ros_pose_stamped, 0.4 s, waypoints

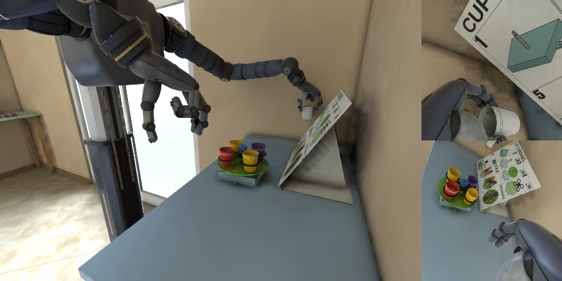R 406 -214 243, 0 0 -100, 50 87 0, 70, tips 15 4 124, 24 89 125, 6 89 125, -10 40 66, -21 39 60. L 586 534 174, -11 32 -94, -96 -29 1, 40, tips 15 -19 124, 24 -74 125, 6 -74 125, -10 -43 56, -22 -42 51. Base. Camera 634 -495 336, -46 83 -30, 88 47 -4
right_pose: {position: {x: 0.4065, y: -0.2142, z: 0.2435}, orientation: {x: -0.259, y: -0.966, z: 0.001, w: 0.001}}
right_gripper: {position: 0.0700}
right_thumb: {thumb_x: 0.0148, thumb_y: 0.0042, thumb_z: 0.1243}
right_index: {index_x: 0.0240, index_y: 0.0890, index_z: 0.1252}
right_middle: {middle_x: 0.0063, middle_y: 0.0895, middle_z: 0.1251}
right_ring: {ring_x: -0.0098, ring_y: 0.0404, ring_z: 0.0661}
right_little: {little_x: -0.0214, little_y: 0.0386, little_z: 0.0599}
left_pose: {position: {x: 0.5855, y: 0.5345, z: 0.1737}, orientation: {x: -0.790, y: 0.589, z: 0.139, w: 0.096}}
left_gripper: {position: 0.0396}
left_thumb: {thumb_x: 0.0150, thumb_y: -0.0193, thumb_z: 0.1243}
left_index: {index_x: 0.0236, index_y: -0.0737, index_z: 0.1251}
left_middle: {middle_x: 0.0061, middle_y: -0.0740, middle_z: 0.1248}
left_ring: {ring_x: -0.0100, ring_y: -0.0431, ring_z: 0.0557}
left_little: {little_x: -0.0219, little_y: -0.0416, little_z: 0.0507}
base: {forward: 0.0000, left: 0.0000, turn_left: 0.000}

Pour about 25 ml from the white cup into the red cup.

right_pose: {position: {x: 0.4064, y: -0.2144, z: 0.2435}, orientation: {x: -0.259, y: -0.966, z: 0.001, w: 0.001}}
right_gripper: {position: 0.0702}
right_thumb: {thumb_x: 0.0148, thumb_y: 0.0041, thumb_z: 0.1243}
right_index: {index_x: 0.0240, index_y: 0.0892, index_z: 0.1252}
right_middle: {middle_x: 0.0063, middle_y: 0.0897, middle_z: 0.1251}
right_ring: {ring_x: -0.0098, ring_y: 0.0405, ring_z: 0.0662}
right_little: {little_x: -0.0211, little_y: 0.0386, little_z: 0.0599}
left_pose: {position: {x: 0.5935, y: 0.5509, z: 0.0994}, orientation: {x: -0.797, y: 0.577, z: 0.146, w: 0.105}}
left_gripper: {position: 0.0245}
left_thumb: {thumb_x: 0.0154, thumb_y: -0.0315, thumb_z: 0.1223}
left_index: {index_x: 0.0231, index_y: -0.0687, index_z: 0.1242}
left_middle: {middle_x: 0.0058, middle_y: -0.0673, middle_z: 0.1231}
left_ring: {ring_x: -0.0101, ring_y: -0.0433, ring_z: 0.0556}
left_little: {little_x: -0.0215, little_y: -0.0417, little_z: 0.0506}
